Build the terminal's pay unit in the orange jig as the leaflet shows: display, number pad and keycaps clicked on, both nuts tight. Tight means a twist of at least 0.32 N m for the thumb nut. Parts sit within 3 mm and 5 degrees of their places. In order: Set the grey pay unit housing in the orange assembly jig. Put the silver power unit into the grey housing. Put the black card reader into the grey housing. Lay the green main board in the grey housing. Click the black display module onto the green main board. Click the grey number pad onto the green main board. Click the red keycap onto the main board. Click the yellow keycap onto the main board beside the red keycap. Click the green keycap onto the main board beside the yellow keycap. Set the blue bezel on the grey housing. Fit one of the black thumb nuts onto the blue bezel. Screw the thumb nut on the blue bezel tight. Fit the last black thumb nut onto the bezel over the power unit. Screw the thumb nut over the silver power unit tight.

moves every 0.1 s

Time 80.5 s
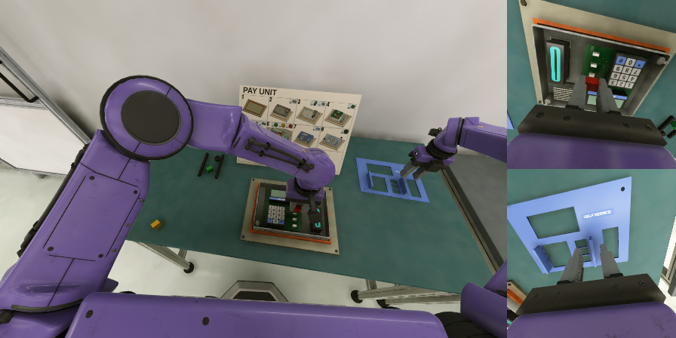C554 R640646345500600500598500480033e613554275 L532642311500600500401500514023e464540294

L500502499
L500505498
L500509498
L499513499e501510505
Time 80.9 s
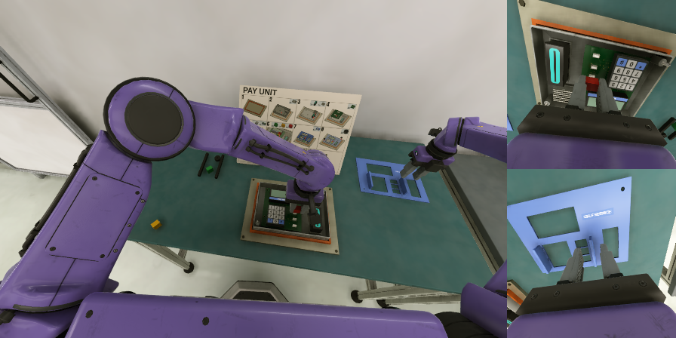C554 R640646345500600500598500480033e613554275 L532644311500600500401500514023e464540294

L499514500e499514508
L499513500e498514508
L500512500e500512506
L500511500
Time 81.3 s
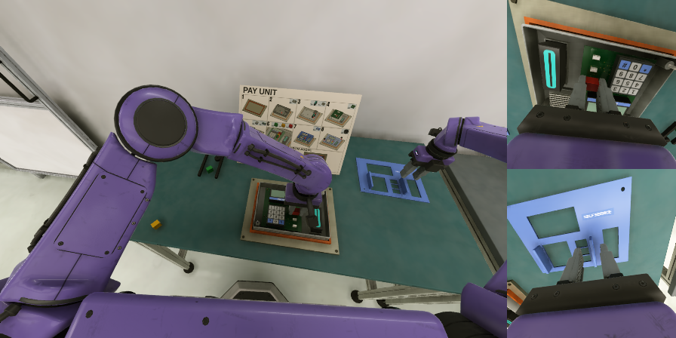C554 R640646345500600500598500480033e613554275 L532647311500600500401500514023e464544296

L500512500
L500513500e501511505
L500513500e500511505
L500510500
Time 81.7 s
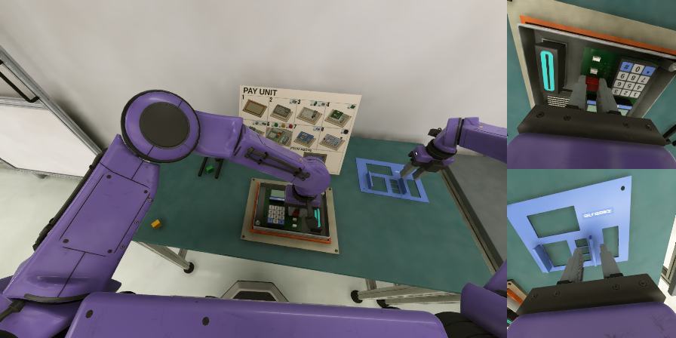C554 R640646346500600500598500480033e613554276 L532650311500600500401500514023e464547298

L500503500
L500498500e496503503
L500497500
hold
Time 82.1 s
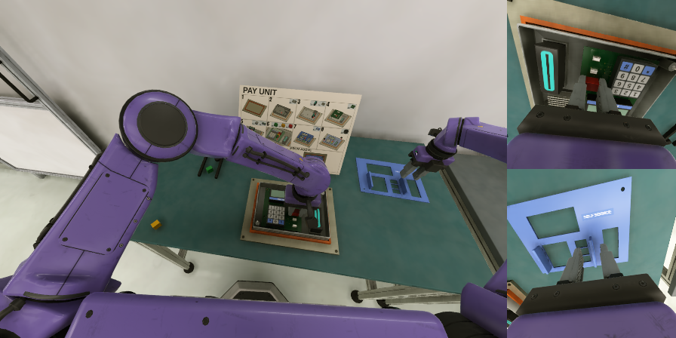C554 R640646345500600500598500480033e612554275 L531649310500600500401500514023e463547298

hold
hold
hold
hold
L500501500
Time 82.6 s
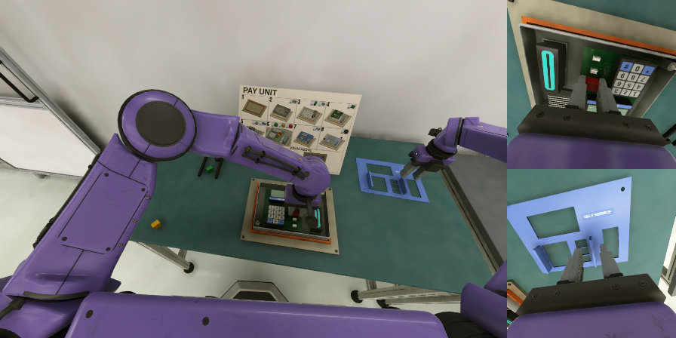C554 R640646345500600500598500480033e613554275 L531649311500600500401500514023e462547298

L500502500
hold
L500501499500500500510
hold
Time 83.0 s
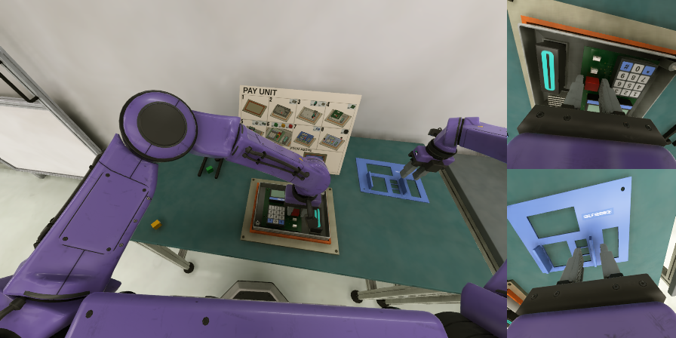C554 R640646346500600500598500480033e613554275 L532649311500600500401500514033e463547299

hold
hold
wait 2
L499489500
L495479500
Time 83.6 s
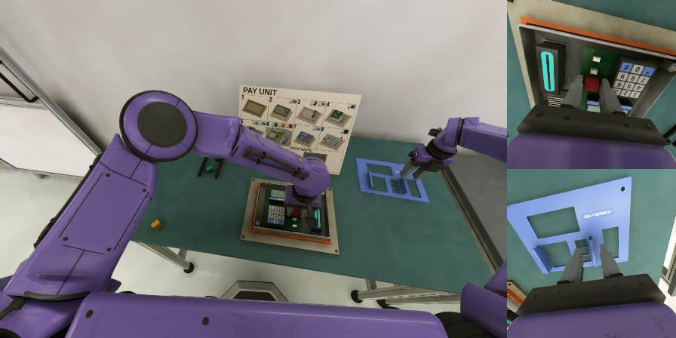C554 R640646345500600500598500480033e613554275 L531649310500600500401500514033e462547298

L482469499500496500500
L465468497500492500504e466468496
L447476496500487500500e455467496
L435486495500485500500e449469494
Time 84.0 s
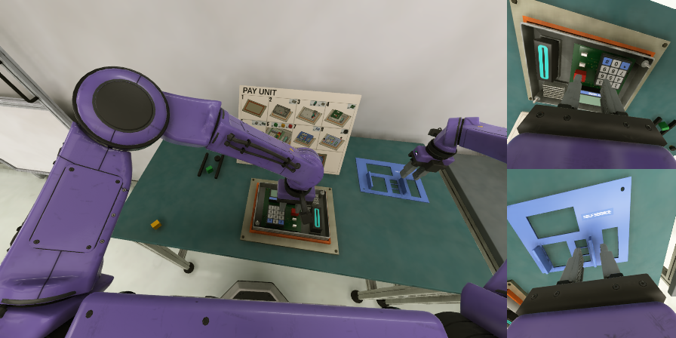C554 R640646345500600500598500480033e612554275 L523640310500600500400500507037e453538297

L427495494499483501500e448472492
L425498494499483501504e447474489
L425500493499482501500e447477486
L425500493500482500500e447479483
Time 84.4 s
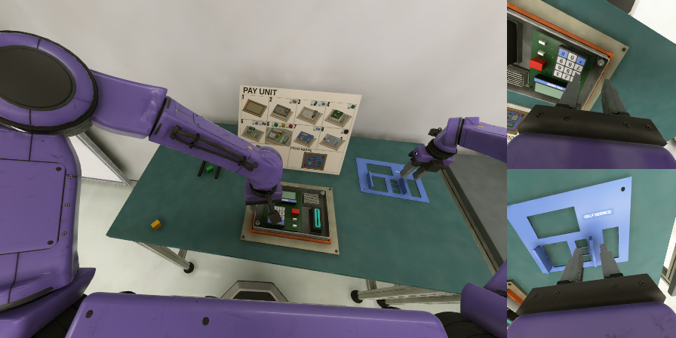C554 R640646345500600500598500480033e613554275 L500638308500600500401500489041e437529294

L425501493500482500500e447482480
L424500493500482501504e447484477
L424501493499483501500
L424500493499483501500
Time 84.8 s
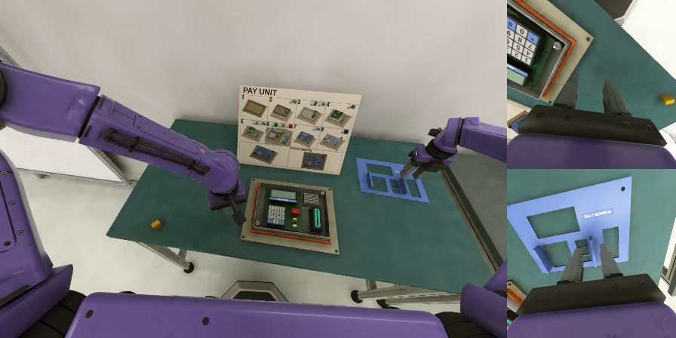C554 R640646345500600500598500480033e613554275 L476638307500600501405501470045e420524287

L425501493499482501500e447493467
L425500493500482501503e447496462
L425501493500482501500
L425501493500482501500
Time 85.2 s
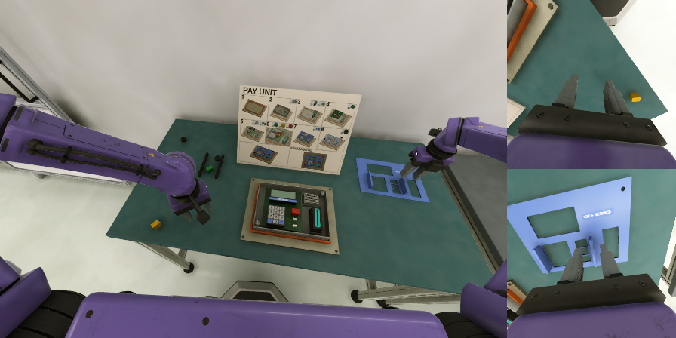C554 R640646345500600500598500480033e613554275 L452638305500600501412501452048e402522275

L425501493499482501500e454504452
L426501493499483501504e458506451
L429507493499483501500e465508456
L434514494500485501500e480504470
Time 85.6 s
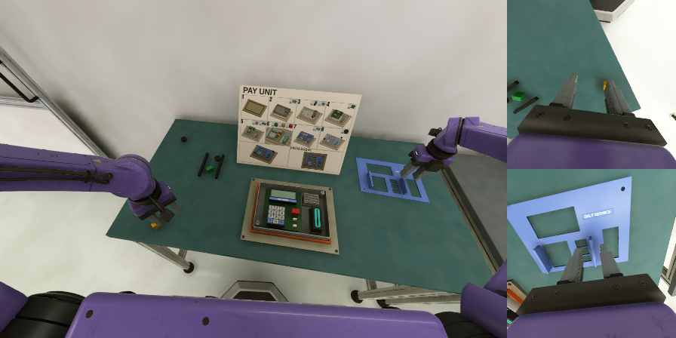C554 R640646345500600500598500480033e613554275 L429638303501600500423501436052e388524260

L450522495500488501500e496500491
L468525497e504499508
L484521499
L493515500
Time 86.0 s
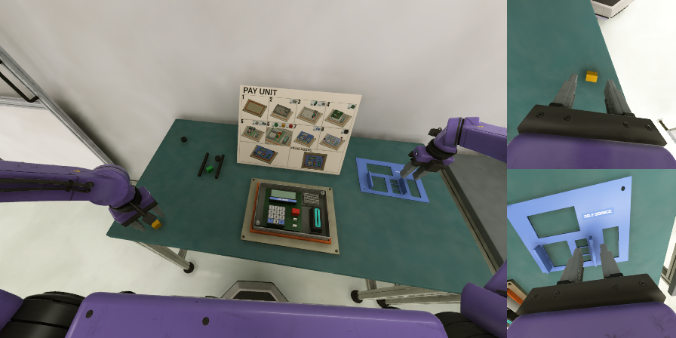C554 R640646346500600500598500480033e613554275 L417645301501600500430500429052e387525259

hold
hold
hold
hold
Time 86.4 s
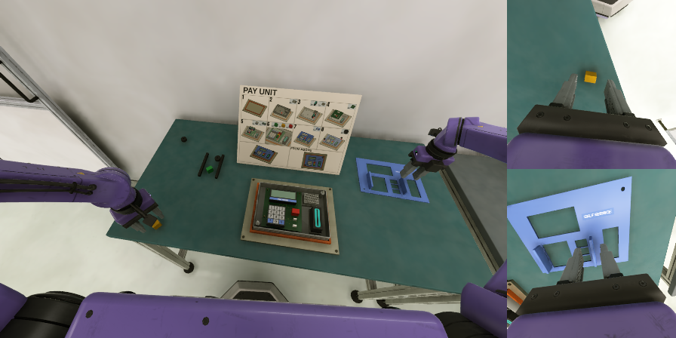C554 R640646346500600500598500480033e613554275 L416647302500600500430500428052e387525261

hold
L500509501500500500491
L500518501500500500486
L500525501e500514523
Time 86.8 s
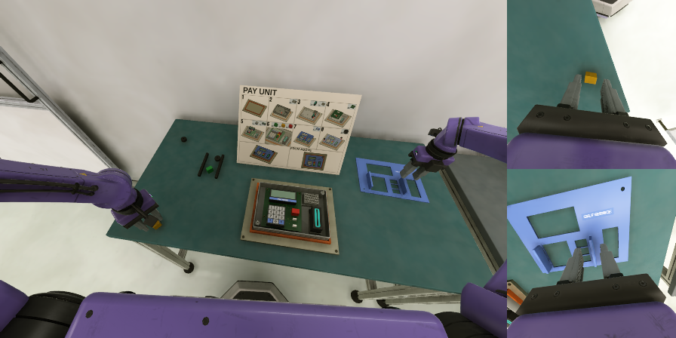C554 R640646346500600500598500480033e613554275 L416649302500600500430500428038e387526263

L500525501
L500518500
hold
hold
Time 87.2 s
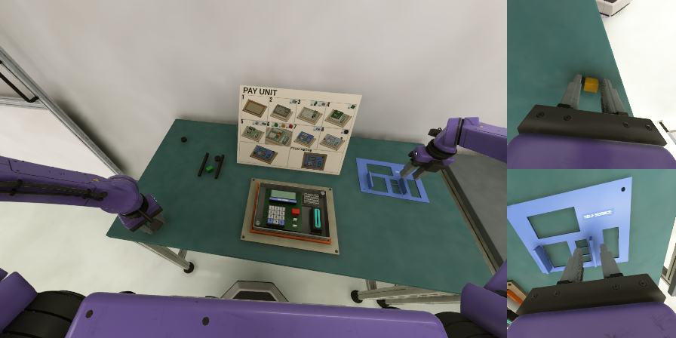C554 R640646345500600500598500480033e613554275 L416656302500600500430500428038e388530268

L500501500500500500462
hold
hold
hold
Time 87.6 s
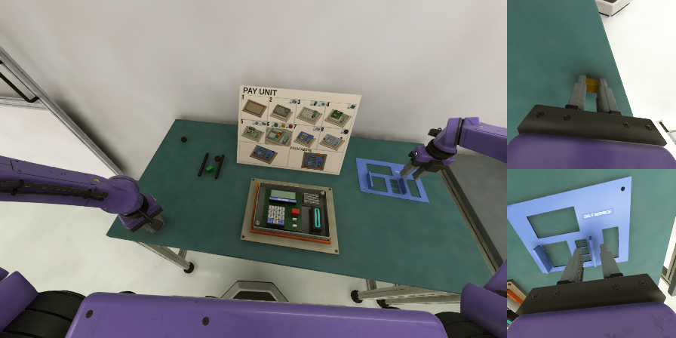C554 R640646346500600500598500480033e613554275 L416656302500600500430500428023e387530269

hold
hold
L500491500
L500479500
L501461500e498481465
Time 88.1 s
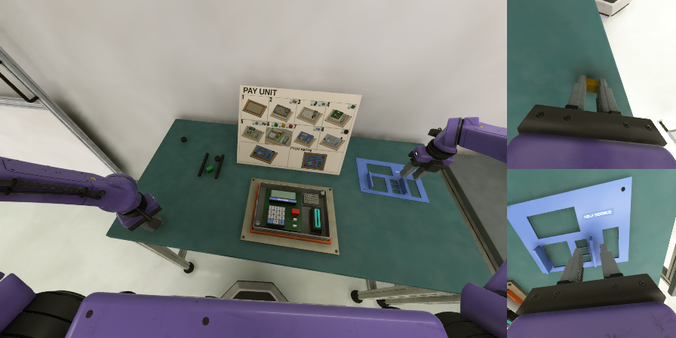C554 R640646345500600500598500480033e613554275 L416653302500600500430500428023e388528267

L506449500500502500500e499478457
L522450500500505500500e504480467
L540460500499510500500e512484488
L556475501499513500500e519488513
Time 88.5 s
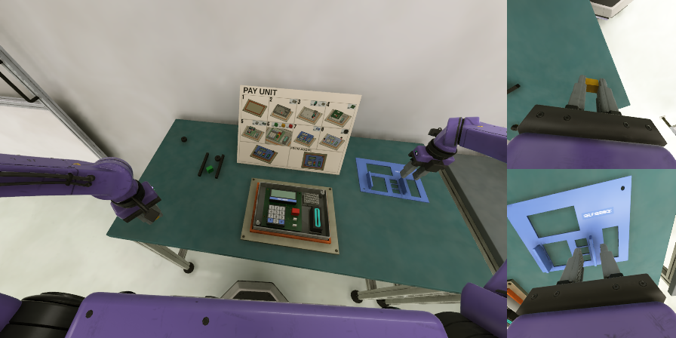C554 R640646346500600500598500480033e613554276 L423638303500600501426500433023e389522257

L566488502499516500500e526492530
L571496502499516500500e532495541
L572499501500517499500
L573500500500517499500
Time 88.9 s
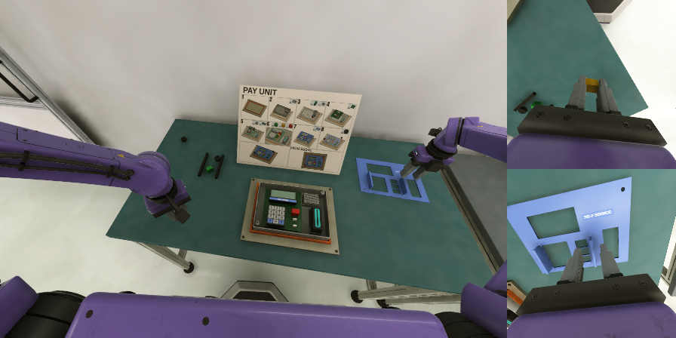C554 R640646345500600500598500480033e613554275 L445636303498600500415499447023e399519267

L574500500500517498500e545500540
L575500500500517498500e547503538
L575501500500517498500e547507535
L574501500500517498500e549509531
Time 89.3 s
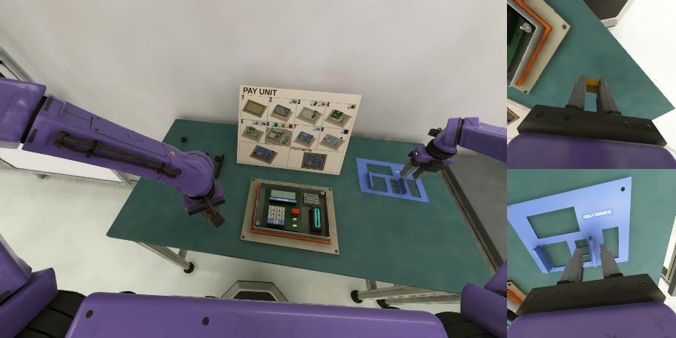C554 R640646345500600500598500480033e613554275 L468636304499600500407499463023e414519279

L574501500500517498500e549511528
L575500500499517499500e550513525
L575500500499518499500e550516523
L575500500500518499500e550518520
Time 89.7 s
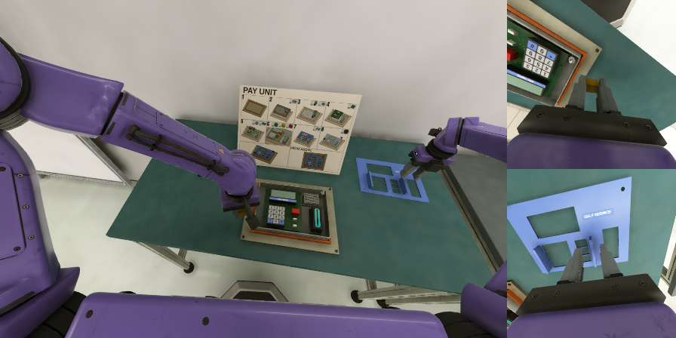C554 R640646346500600500598500480033e613554275 L491636304499600500402499482023e430522288

L574500500500517499500e549520517
L574500501500517499500e549522514
L573500500500517499500e549525512
L572502500500517499500
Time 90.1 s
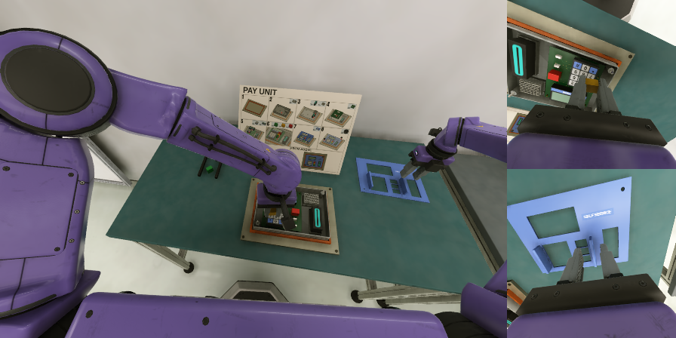C554 R640646345500600500598500480033e613554275 L514636305499600500400499500023e446529293

L567505500500516498500
L552511500500512498500
L535517500
L518517500500504499500
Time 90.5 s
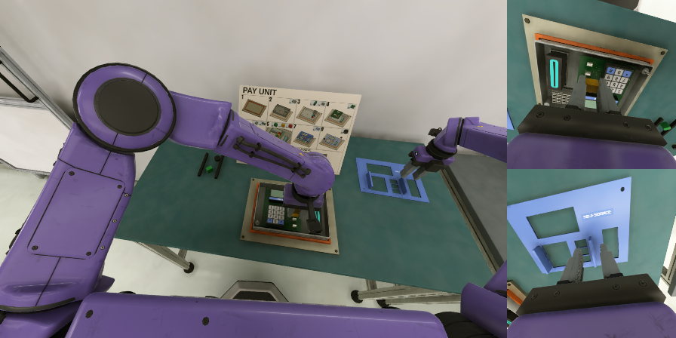C554 R640646345500600500598500480033e612554275 L529639305500600500401500513023e459537294

L508514500
hold
hold
L500501499
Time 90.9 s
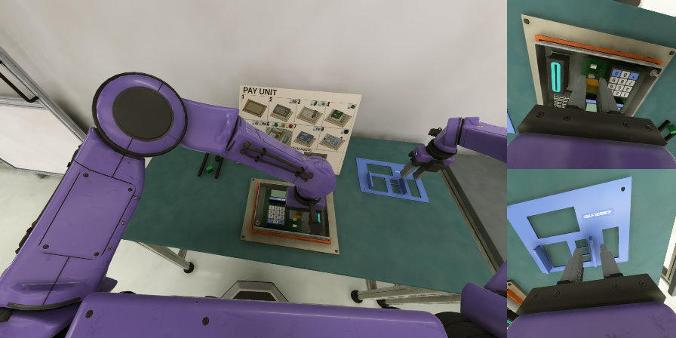C554 R640646345500600500598500480033e613554275 L531642305500600500401500514023e462540295

hold
hold
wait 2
L500502499
L499504498
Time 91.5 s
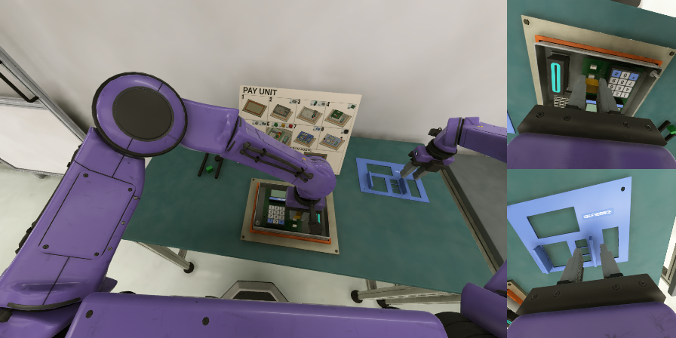C554 R640646345500600500598500480033e613554275 L531642305500600500401500514023e462539295

L499509498e501506503
L499513499
L500514499
L500513500
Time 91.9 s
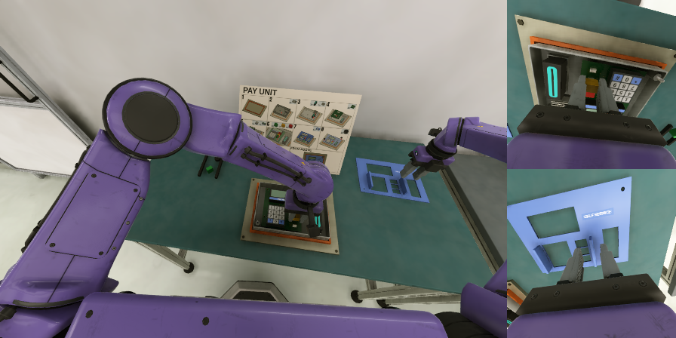C554 R640646345500600500598500480033e613554275 L531646304500600500401500514023e463542296

L500512500
L500511500
L500512500e502510504
L500513500e500511505
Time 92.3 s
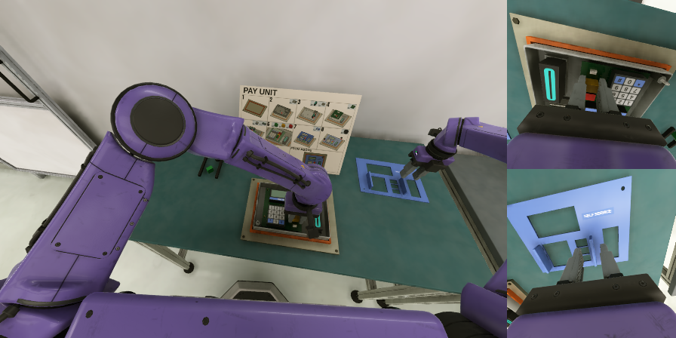C554 R640646346500600500598500480033e613554276 L531649305500600500401500514023e464543296

L500513500500500500500e500511505
L500509500e500508504
L500503500e497504503
L500498500e495502503
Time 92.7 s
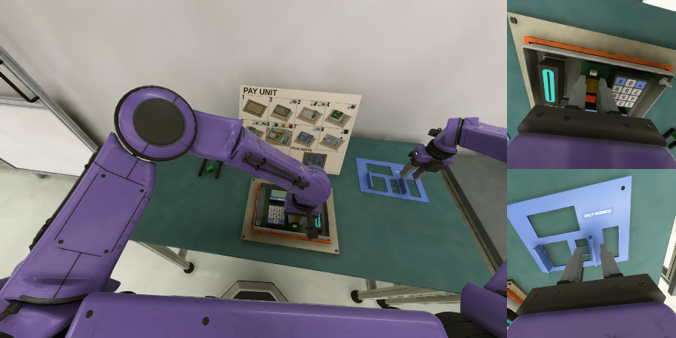C554 R640646346500600500598500480033e613554276 L531649305500600501401500514023e463545298

L500497500e495502503
hold
L500497499
hold
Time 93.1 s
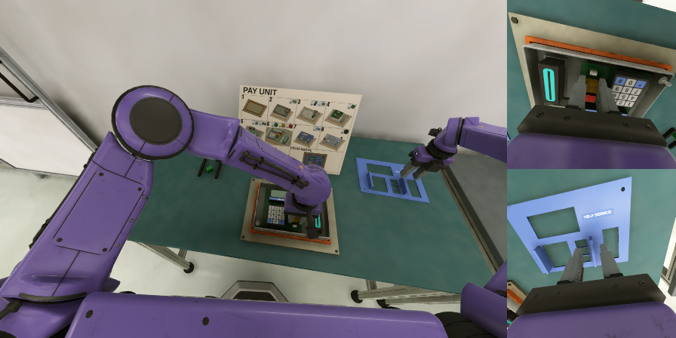C554 R640646345500600500598500480033e613554275 L531649304500600500401500514023e462545298

hold
hold
L500501500
L500502500
